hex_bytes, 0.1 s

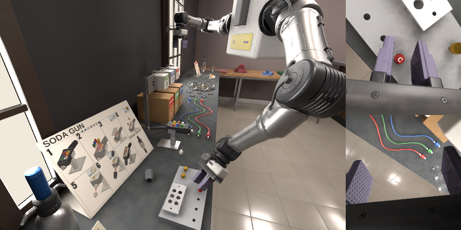R 49 39 1239, -4 100 -4, -57 1 82, 94. L 109 489 438, -62 72 -31, -45 0 89, 26. Base. Camera 549, 0 42 91, 100 -1 0

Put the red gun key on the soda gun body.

8008008008008008000007E4801817800800800B9E800800800
